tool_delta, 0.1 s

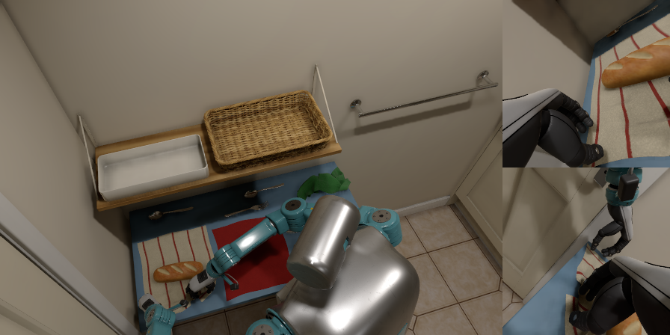R -222 1356 482, -4 100 -1, -95 -4 -30, 29, tips 15 25 124, 21 69 125, 4 69 125. L -385 1349 419, -4 100 3, 75 5 -66, 31, tips 15 -24 125, 21 -70 126, 4 -70 125. Base. Camera 1386, -3 79 61, 100 3 0

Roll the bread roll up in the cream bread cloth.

R499501501500500503505t500497500i500503500m501503500 L500501500500500499505t500503500i500497500m500497500
